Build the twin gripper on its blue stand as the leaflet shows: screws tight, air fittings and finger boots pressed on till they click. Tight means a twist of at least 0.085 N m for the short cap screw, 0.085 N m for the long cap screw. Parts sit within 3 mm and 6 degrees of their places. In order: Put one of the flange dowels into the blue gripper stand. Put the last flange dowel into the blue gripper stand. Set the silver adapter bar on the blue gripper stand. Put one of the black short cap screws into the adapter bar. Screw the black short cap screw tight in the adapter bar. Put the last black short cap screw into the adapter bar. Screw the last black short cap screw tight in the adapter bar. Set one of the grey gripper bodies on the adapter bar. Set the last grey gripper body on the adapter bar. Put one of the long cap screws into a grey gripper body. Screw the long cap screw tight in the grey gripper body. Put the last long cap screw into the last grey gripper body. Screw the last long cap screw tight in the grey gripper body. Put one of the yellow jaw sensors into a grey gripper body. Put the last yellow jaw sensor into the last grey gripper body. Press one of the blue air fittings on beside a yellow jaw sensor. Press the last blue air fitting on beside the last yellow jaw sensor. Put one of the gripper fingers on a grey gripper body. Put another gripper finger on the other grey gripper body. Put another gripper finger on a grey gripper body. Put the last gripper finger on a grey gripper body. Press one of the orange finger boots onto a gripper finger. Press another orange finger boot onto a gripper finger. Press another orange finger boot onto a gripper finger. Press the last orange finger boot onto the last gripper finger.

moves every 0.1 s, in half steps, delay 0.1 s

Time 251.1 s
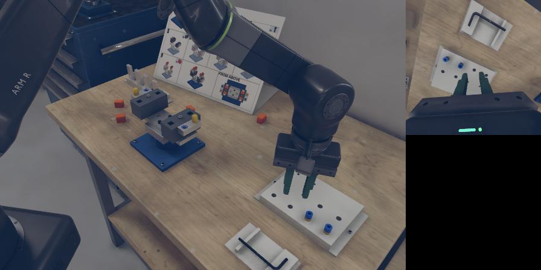C539 R545630353499600500404499529026e474509346

R528528476
R512514488
hold
hold
hold
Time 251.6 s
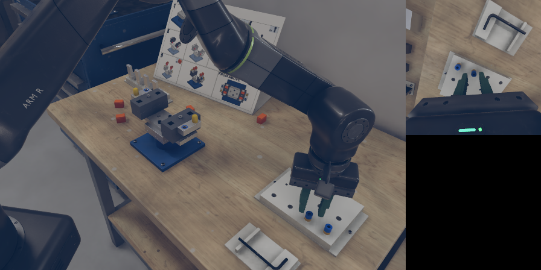C539 R551636348500600500405500530026e481516344

hold
hold
R496498501
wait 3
R498512500
R498524500
